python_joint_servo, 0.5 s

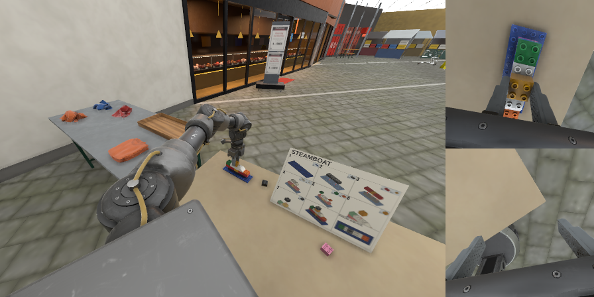R joints 106 52 -121 106 -70 5 142, 485 -400 162, 0 0 -100, 0 -100 0, 110. L joints 89 50 -122 49 -64 20 -159, 549 608 82, 1 0 -100, 95 30 1, 31. Torso joints 752. Base. Head 56 36. Camera 96 71 694, 45 67 -59, 83 -55 0
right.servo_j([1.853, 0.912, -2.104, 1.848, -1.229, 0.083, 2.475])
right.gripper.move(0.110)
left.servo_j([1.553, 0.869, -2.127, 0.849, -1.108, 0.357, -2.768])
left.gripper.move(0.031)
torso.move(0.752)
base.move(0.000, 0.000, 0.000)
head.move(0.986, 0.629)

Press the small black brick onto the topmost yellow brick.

right.servo_j([1.854, 0.910, -2.104, 1.848, -1.230, 0.084, 2.476])
left.servo_j([1.572, 0.880, -2.125, 0.870, -1.123, 0.348, -2.766])
left.gripper.move(0.052)
